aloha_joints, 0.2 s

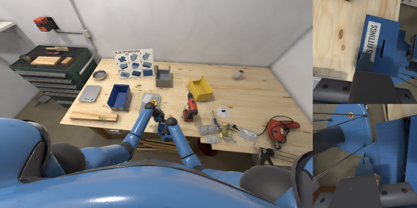R joints -26 -2 93 10 -103 -60, 331 -49 826, -26 7 -96, 96 -3 -26, 1. L joints -17 10 83 28 -84 -74, 479 -16 867, 0 -48 -88, -100 1 -1, 0. Torso joints 771. Base. Camera 99 7 1685, 55 6 -83, 10 -99 0
[-0.301, 0.175, 1.443, 0.483, -1.471, -1.297, 0.00, -0.456, -0.030, 1.621, 0.179, -1.797, -1.049, 0.01, 0.771, 0.000, 0.000, 0.000]

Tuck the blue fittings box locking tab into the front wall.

[-0.303, 0.175, 1.427, 0.479, -1.460, -1.299, 0.03, -0.417, 0.056, 1.475, 0.237, -1.878, -1.074, 0.00, 0.770, 0.000, 0.000, 0.000]
